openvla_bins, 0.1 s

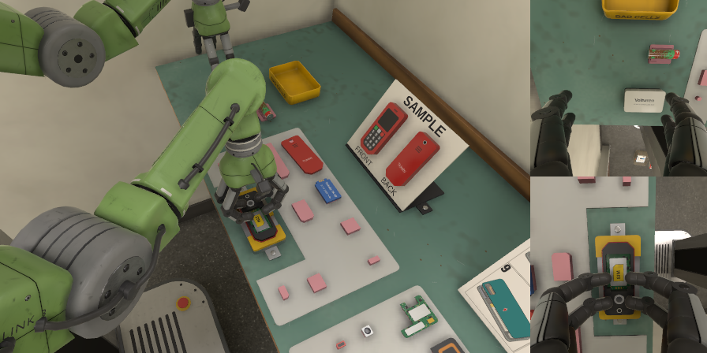R -20 64 688, 10 75 65, -91 33 -24, 16, tips 18 -16 131, 18 16 131, -18 16 131, -18 -16 131. L -115 -262 844, 1 62 79, 41 71 -57, 126, tips 18 74 147, 18 -74 147, -18 -74 147, -18 74 147. Base. Camera 605, -1 -62 -79

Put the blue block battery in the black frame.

128 128 128 128 128 128 37 128 126 128 128 130 128 128 130 128 128 126 128 128 128 128 128 128 128 255 128 128 128 128 128 128 128 128 128 128 128 128 128 128 128
